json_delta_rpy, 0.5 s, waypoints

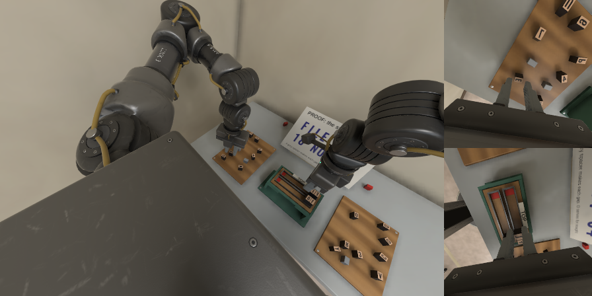R 416 19 122, 0 0 -100, 100 7 0, 17. L 353 303 49, 0 0 -100, 41 -91 0, 26. Base. Camera 97 56 550, 38 45 -81, 77 -64 0

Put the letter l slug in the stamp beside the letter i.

{"right": {"position": {"x": 0.7, "y": -2.5, "z": -16.9}, "rotation": {"roll": 0.4, "pitch": -0.3, "yaw": 0.0}, "grip": 0.00}, "left": {"position": {"x": -0.2, "y": 0.2, "z": -14.2}}}
